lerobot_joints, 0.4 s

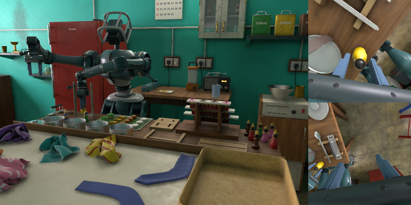R joints 102 66 -78 92 -84 113 -152, 444 -393 272, 0 0 -100, 0 -100 0, 75. L joints 95 -4 -107 93 95 -73 25, 351 -98 51, 0 0 -100, -94 -33 0, 45. Torso joints 327. Base. Camera 1822 944 475, -92 -33 -22, -34 94 1
{"right_j1.pos": 102.5, "right_j2.pos": 65.6, "right_j3.pos": -77.7, "right_j4.pos": 91.5, "right_j5.pos": -83.8, "right_j6.pos": 113.4, "right_j7.pos": -152.0, "right_grip.pos": 68, "left_j1.pos": 95.4, "left_j2.pos": -3.7, "left_j3.pos": -106.5, "left_j4.pos": 93.1, "left_j5.pos": 94.6, "left_j6.pos": -73.0, "left_j7.pos": 24.9, "left_grip.pos": 41, "t1.pos": 327.4, "forward.pos": 0.0, "left.pos": 0.0, "turn_left.pos": 0.0}

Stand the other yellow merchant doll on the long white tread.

{"right_j1.pos": 102.4, "right_j2.pos": 65.7, "right_j3.pos": -77.7, "right_j4.pos": 91.6, "right_j5.pos": -83.8, "right_j6.pos": 113.4, "right_j7.pos": -152.0, "right_grip.pos": 68, "left_j1.pos": 93.3, "left_j2.pos": -4.6, "left_j3.pos": -109.6, "left_j4.pos": 91.9, "left_j5.pos": 92.5, "left_j6.pos": -70.1, "left_j7.pos": 25.1, "left_grip.pos": 41, "t1.pos": 327.7, "forward.pos": 0.0, "left.pos": -0.2, "turn_left.pos": 0.0}
